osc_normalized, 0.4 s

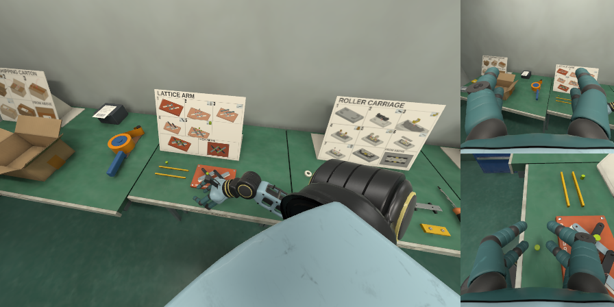R 380 -115 58, 58 53 -61, 67 -74 0, 29, tips 19 -23 131, 19 22 131, -19 23 131, -19 -23 131. L 376 376 540, 84 -55 -7, -55 -84 -1, 112, tips 19 66 131, 19 -66 131, -19 -66 131, -19 66 131. Base. Head -38 51. Camera 111 -46 628, 49 -39 -78, -62 -78 0

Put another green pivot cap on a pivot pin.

[0.002, 0.014, -0.167, 0.000, 0.000, 0.000, 0.69, 0.000, 0.034, -0.007, 0.000, -0.052, -0.013, 0.000, -0.054, -0.013, 0.000, 0.046, -0.007, 0.000, 0.000, 0.000, 0.000, 0.000, 0.000, -1.00, 0.000, 0.000, 0.000, 0.000, 0.000, 0.000, 0.000, 0.000, 0.000, 0.000, 0.000, 0.000, 0.000, 0.000, 0.000, 0.000, 0.000]
